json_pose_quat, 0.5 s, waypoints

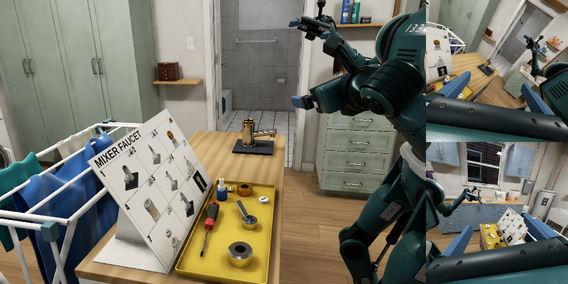R 362 -236 491, 30 95 -7, 90 -26 35, 110. L 339 282 382, 34 -92 -19, -86 -39 33, 110. Base. Camera 400 932 508, 25 -90 -36, -97 -25 -3
{"right": {"position": [0.362, -0.236, 0.491], "rotation": [0.298, -0.504, -0.529, -0.614], "gripper": 0.110}, "left": {"position": [0.339, 0.282, 0.382], "rotation": [0.447, 0.701, -0.326, 0.451], "gripper": 0.110}, "base": [0.000, 0.000, 0.000]}

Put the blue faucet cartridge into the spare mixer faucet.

{"left": {"position": [0.339, 0.283, 0.382]}, "base": [0.017, 0.059, 0.003]}
